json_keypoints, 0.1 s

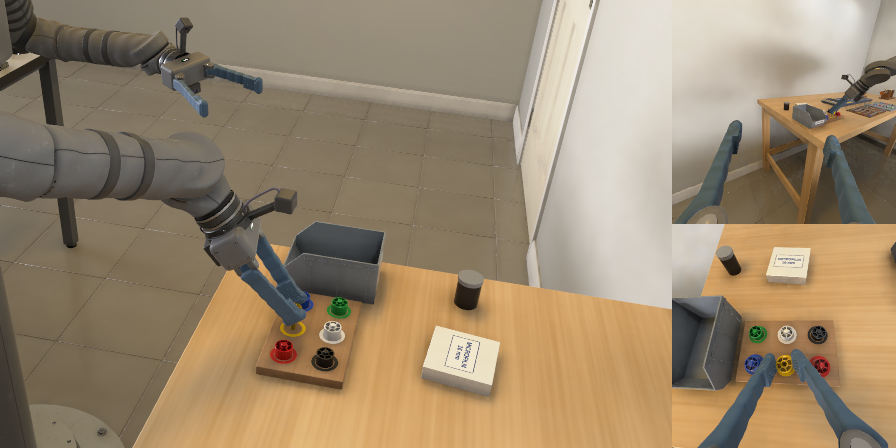R 635 -274 56, 57 1 -82, 2 -100 0, 23. L 474 248 154, 75 -66 -7, -66 -74 -12, 124. Camera 661 -1083 690, 3 85 -52, 100 2 8
{"right": {"points": [566.4, -275.5, 154.8, 634.8, -252.4, 56.5, 635.7, -295.7, 56.5]}, "left": {"points": [383.8, 326.7, 162.5, 425.8, 194.3, 145.7, 521.3, 300.8, 162.3]}}

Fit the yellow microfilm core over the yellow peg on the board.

{"right": {"points": [566.4, -275.4, 146.8, 634.9, -256.8, 48.5, 635.6, -291.3, 48.5]}}
